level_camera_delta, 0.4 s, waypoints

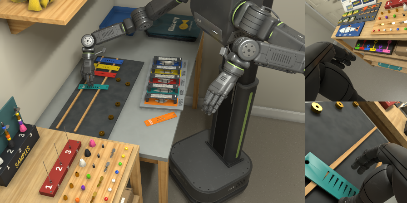R -337 1086 1372, 1 100 -2, -6 -2 -100, 49, tips 13 9 104, 20 70 106, 5 70 106, -8 34 56, -17 33 50. L 192 757 829, 0 100 0, 77 0 64, 81, tips 13 10 103, 18 -89 104, 3 -90 105, -11 -90 102, -24 -88 86. Base. Camera 1963, -1 67 74, 100 2 0

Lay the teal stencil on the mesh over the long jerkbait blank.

R501533497500500501501t500500500i500500500m500500500r500500499l500500500 L500500500 B500500500
